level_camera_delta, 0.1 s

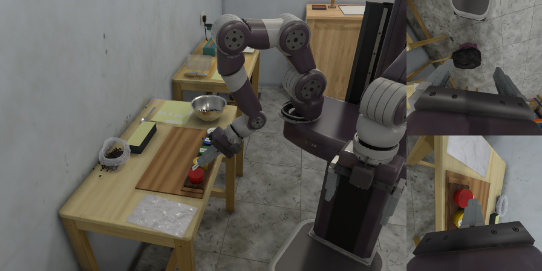R -32 661 845, -75 64 -13, -63 -77 -11, 0. L 280 475 456, 0 100 0, 77 0 -63, 94. Base. Camera 755, -2 55 83, 100 4 0

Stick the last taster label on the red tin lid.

R498502499 L500500500 B500500500
